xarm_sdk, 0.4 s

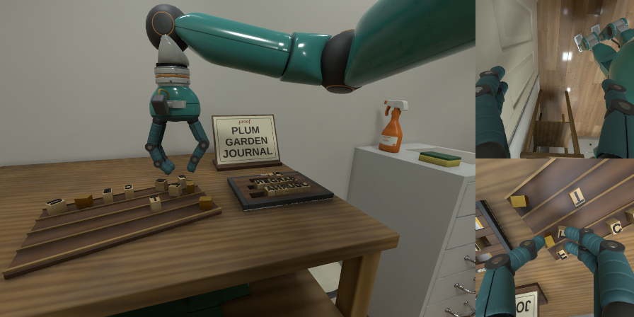R 518 -262 78, 0 0 -100, 70 72 0, 26, tips 0 -22 146, 12 21 147, -12 22 147. L 194 339 275, 1 1 -100, -50 -87 -1, 126, tips 0 75 145, 12 -74 147, -12 -74 147. Base. Head -46 16. Camera 169 -67 200, 67 -69 -27, -72 -70 0
right.set_servo_cartesian([518.3, -262.0, 78.0, -179.9, -0.1, 136.0])
right.set_gripper_position(175)
right.move_thumb(0.0, -21.9, 145.5)
right.move_index(11.5, 20.8, 146.5)
right.move_middle(-11.5, 21.6, 147.0)
left.set_servo_cartesian([193.9, 339.4, 275.1, -179.5, -0.2, -30.1])
left.set_gripper_position(850)
left.move_thumb(0.0, 75.1, 145.4)
left.move_index(11.5, -74.1, 146.5)
left.move_middle(-11.5, -74.1, 146.5)
base.move(0.0, 0.0, 0.0)
head.move(-45.8, 15.8)

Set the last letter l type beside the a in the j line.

right.set_servo_cartesian([530.5, -251.6, 60.7, -180.3, 0.4, 139.1])
right.set_gripper_position(176)
right.move_thumb(0.0, -21.1, 145.5)
right.move_index(11.5, 20.2, 146.5)
right.move_middle(-11.5, 22.1, 147.1)
left.set_servo_cartesian([193.5, 339.1, 275.2, -179.6, -0.2, -30.1])
base.move(-0.1, -0.1, 0.0)
